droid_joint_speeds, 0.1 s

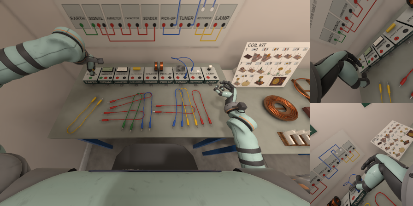R joints -15 24 5 131 16 -24 111, 432 -297 198, 77 64 -1, 64 -77 0, 11, tips 14 23 91, 14 57 91, 5 36 62. L joints 64 74 -53 119 89 -108 102, 488 295 219, -8 16 -98, -97 -22 4, 12, tips 14 -22 91, 14 -56 92, 5 -37 62. Torso joints 285. Base. Head 0 55. Camera 106 0 577, 50 0 -87, 0 -100 0

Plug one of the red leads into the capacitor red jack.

[-0.01, -0.01, -0.03, -0.07, -0.03, 0.07, -0.03, 0.86, 0.000, 0.000, 0.000, 0.000, 0.000, 0.000, 0.000, 0.000, 0.000, -1.04, -0.37, 0.13, 0.42, -1.01, -0.03, 0.66, 0.86, 0.000, 0.000, 0.000, 0.000, 0.000, 0.000, 0.000, 0.000, 0.000, 0.018, 0.000, 0.000, 0.00, 0.00, 0.00]
